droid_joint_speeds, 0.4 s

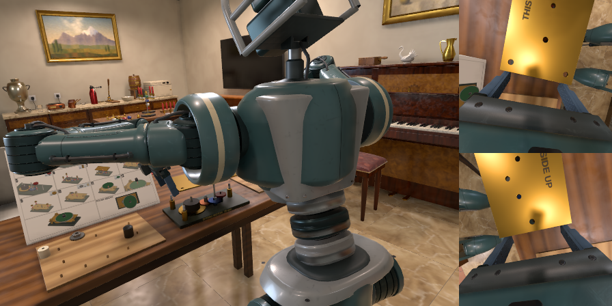R joints 113 27 -123 107 -64 48 148, 415 -42 915, -4 31 -95, 99 11 -1, 96. L joints 93 69 -97 122 99 -69 -33, 386 217 920, 4 -33 -94, -99 -12 0, 96. Torso joints 362. Base. Camera -481 416 1272, 86 -42 -28, -46 -89 -6

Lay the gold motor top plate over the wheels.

[-0.01, -0.06, -0.04, -0.01, -0.07, -0.05, 0.06, 0.13, -0.08, 0.04, -0.02, 0.01, -0.06, 0.11, -0.05, 0.13, 0.000, 0.000, 0.000, 0.000]
